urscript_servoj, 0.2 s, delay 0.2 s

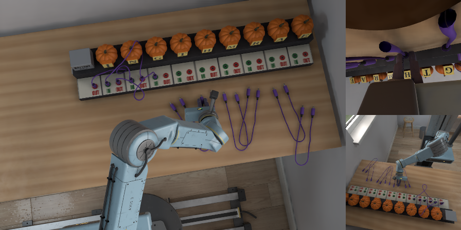R joints 17 61 -44 107 100 74 29, 544 -371 14, 74 -5 -67, 8 100 2, 11. Torso joints 531. Base. Camera 332 -216 1200, 15 -3 -99, -17 -99 0
servoj([0.2913, 1.0668, -0.7628, 1.8618, 1.7428, 1.2994, 0.5018])
rq_move(216)
set_torso([0.531])
set_base([0.000, 0.000, 0.0000])

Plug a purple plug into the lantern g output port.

servoj([0.3210, 1.0181, -0.7454, 1.8815, 1.6148, 1.3545, 0.4216])
rq_move(255)
